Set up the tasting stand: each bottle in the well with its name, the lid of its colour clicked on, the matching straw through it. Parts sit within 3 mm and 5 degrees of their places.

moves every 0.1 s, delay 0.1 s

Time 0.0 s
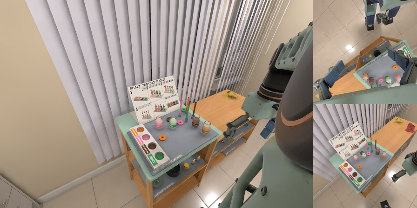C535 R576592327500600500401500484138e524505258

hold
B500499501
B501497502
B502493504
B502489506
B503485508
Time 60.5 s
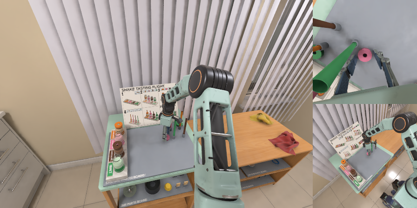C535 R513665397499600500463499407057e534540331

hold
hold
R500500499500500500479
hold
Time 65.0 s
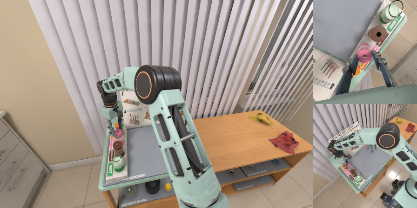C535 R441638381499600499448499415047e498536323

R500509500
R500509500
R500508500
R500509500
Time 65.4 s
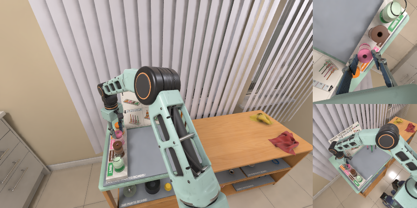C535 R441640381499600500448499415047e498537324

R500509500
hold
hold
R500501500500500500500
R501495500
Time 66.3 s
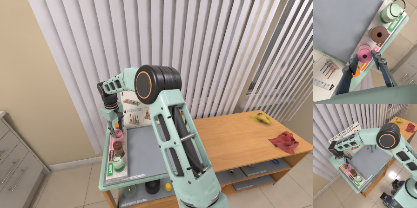C535 R441639381499600500448499415047e499536323

hold
R500503500
R500506500500500500514
hold
R500501500
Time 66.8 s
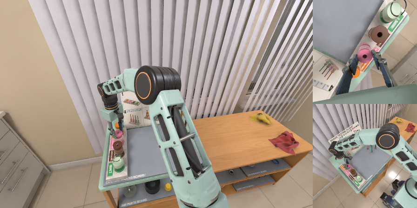C535 R441641381499600500448499414050e498536323

hold
hold
hold
R505489502500501500506
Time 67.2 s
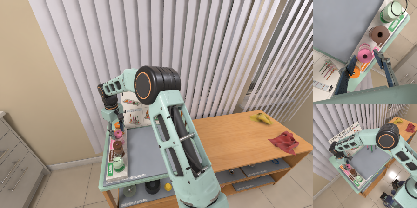C535 R441641381499600500448499415061e498536323

R511479506500503500500
R520481514500508500500
R527491520499514499500
R529498522498517499500
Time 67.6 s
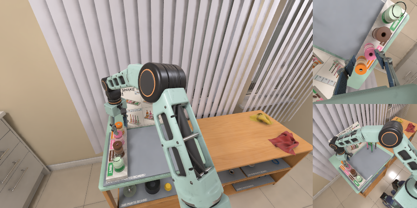C535 R447634385499600500441500419067e501534323

R526501521499518500500
R524503520499518499500
R525504521499518499500
R526505522499518499500
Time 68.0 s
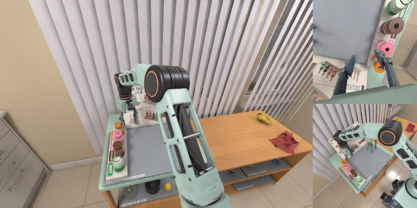C535 R460635396500600497419499441067e505538327

R527505521499517499500
R530507522499517499500
R533509523500518500500
R538510525500518500500
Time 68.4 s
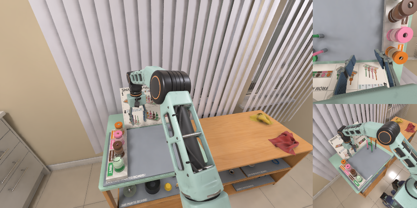C535 R471637404500600496408498462067e507542331

R541510526499516499500
R544512526499513499500
R544513523500510499500
R545512521501507500500
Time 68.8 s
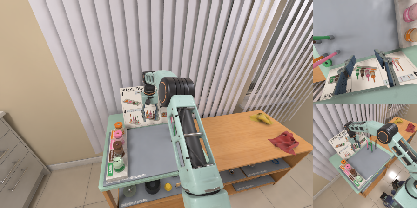C535 R490642415500600494401499483067e513549337

R547513520
R548513518500501500500
R547512516
R544511513
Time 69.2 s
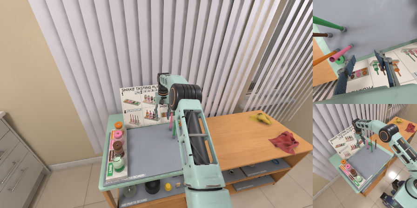C535 R510648424499600494401499488067e521557342

R541510510
R536509508
R533508506
R528507505
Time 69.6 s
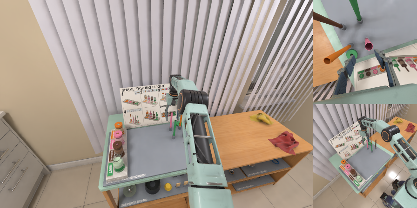C535 R527652428499600494401498488067e529565346

R525506504
R521504503
R515503502
R511502501
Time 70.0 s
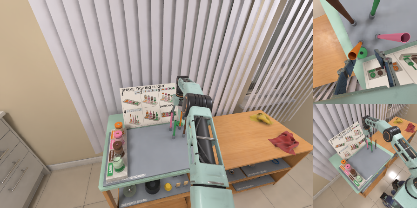C535 R537654430499600495401499488067e534569347

R508502500
R504501500
hold
hold
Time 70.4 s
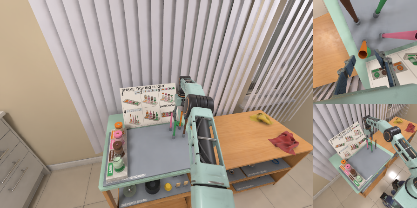C535 R540655430499600495401499488067e536571347

R500516500
R500529501500500500490
R500529501
R500518500
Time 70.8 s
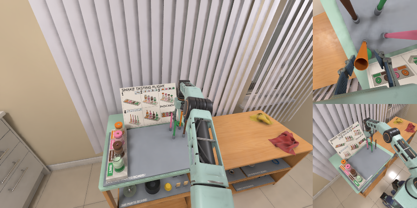C535 R540663430499600494401499488060e536574348

R500508500
hold
hold
R500500500500500500479
hold
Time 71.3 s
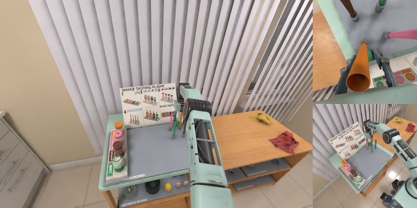C535 R540666430499600495401499488057e536576348

hold
hold
hold
hold
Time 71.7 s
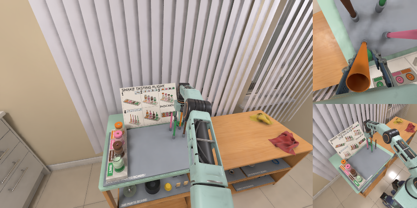C535 R540666430499600495401499488047e536576348

R500498500
R500491500
R500483500
R500476499
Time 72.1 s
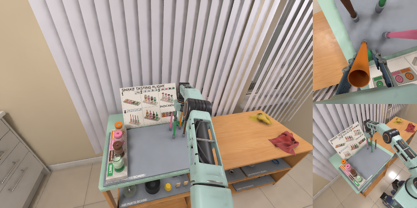C535 R540664430499600495401499488047e536574348

R500473500
R500483500
R499494500
hold
